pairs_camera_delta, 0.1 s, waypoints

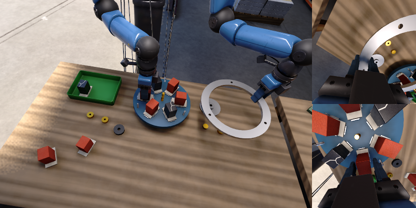R -45 -57 704, -8 55 83, -14 82 -55, 52. L 416 -27 653, -8 54 84, -92 28 -27, 29. Base. Camera 673, 8 -55 -83

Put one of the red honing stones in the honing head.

R: position x=+1 y=-2 z=-3 rotation rx=-0.2 ry=+0.0 rz=-0.1 | L: position x=-1 y=-1 z=-1 rotation rx=-0.3 ry=-0.2 rz=+0.0 grip=-11 | base forward=+0 left=+0 turn_left=+0.0
